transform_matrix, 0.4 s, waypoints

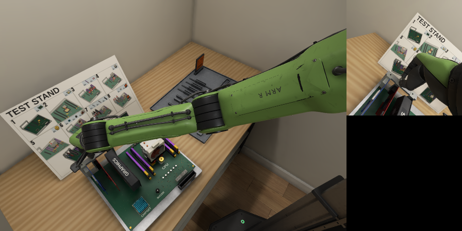R 520 -527 127, 1 -4 -100, 51 -86 4, 1, tips 16 36 124, 16 60 125, 7 45 63, -10 43 56. Base. Camera 390 -117 730, -25 -57 -78, -91 41 0
matrix: 0.860 0.510 0.012 0.520 0.510 -0.859 -0.040 -0.527 -0.010 0.041 -0.999 0.127; gripper: 0.001; thumb: 0.016 0.036 0.124; index: 0.016 0.060 0.125; middle: 0.007 0.045 0.063; ring: -0.010 0.043 0.056
base: 0.000 0.000 0.000

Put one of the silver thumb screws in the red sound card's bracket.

matrix: 0.861 0.507 -0.048 0.519 0.506 -0.862 -0.029 -0.529 -0.056 0.001 -0.998 0.127; gripper: 0.000; thumb: 0.017 0.047 0.121; index: 0.018 0.049 0.121; ring: -0.010 0.043 0.055
